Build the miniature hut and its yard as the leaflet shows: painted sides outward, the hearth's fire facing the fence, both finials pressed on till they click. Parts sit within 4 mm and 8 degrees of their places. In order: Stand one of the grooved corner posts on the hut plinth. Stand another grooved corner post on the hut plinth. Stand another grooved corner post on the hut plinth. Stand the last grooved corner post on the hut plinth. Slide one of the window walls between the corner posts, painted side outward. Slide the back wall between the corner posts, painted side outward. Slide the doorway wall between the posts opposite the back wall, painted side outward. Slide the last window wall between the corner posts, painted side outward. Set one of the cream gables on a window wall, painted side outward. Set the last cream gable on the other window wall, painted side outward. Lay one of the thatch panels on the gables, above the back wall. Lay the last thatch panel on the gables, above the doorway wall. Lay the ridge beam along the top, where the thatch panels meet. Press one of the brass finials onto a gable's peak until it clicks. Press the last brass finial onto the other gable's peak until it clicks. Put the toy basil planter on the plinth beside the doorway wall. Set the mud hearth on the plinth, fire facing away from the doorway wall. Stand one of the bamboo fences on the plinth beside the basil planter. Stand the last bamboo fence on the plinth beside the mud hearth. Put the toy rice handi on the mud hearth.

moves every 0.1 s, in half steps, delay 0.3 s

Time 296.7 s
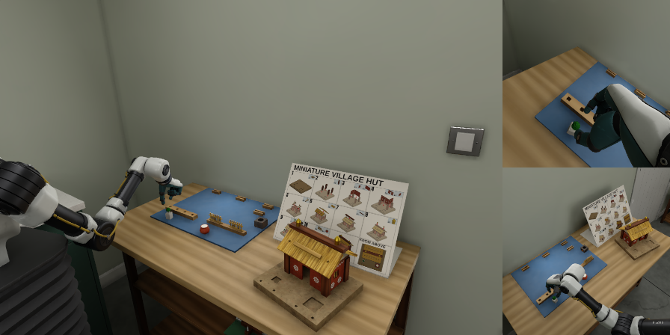C520 R402641557476596510538500593020t515523624i515572625m506544574r490541566l479539560e369627466

R498510500
hold
hold
hold
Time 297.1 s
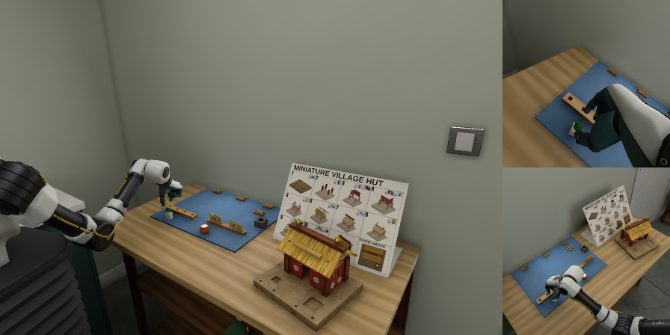C520 R401645558476596510538500593020t515523624i515572625m506544574r490541566l479539560e368627466

hold
R498512498500498498500
R498530498
R498546498
R498550500
R498544500
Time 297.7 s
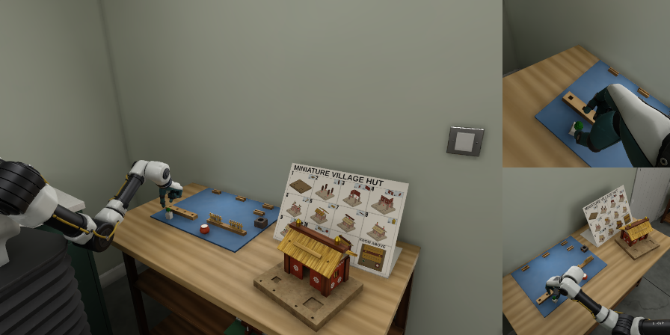C520 R401646558476597510537500593020t515523624i515572625m506544574r490541566l479539560e368628465

R498532498
R498514498
hold
hold
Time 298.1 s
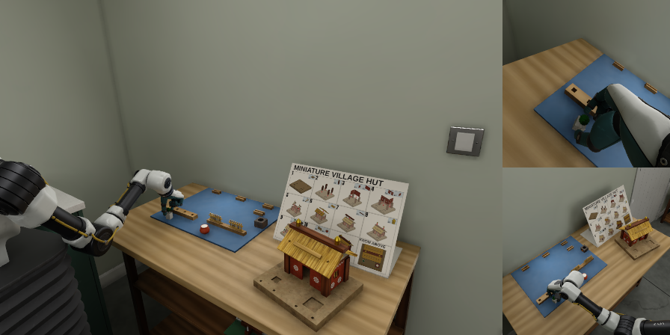C520 R401656558476597510537500593020t515523624i515572625m506544574r490541566l479539560e368630463

hold
Rt500504500i500494500
hold
Rt500504500i500494500
Rt500503500i501494500
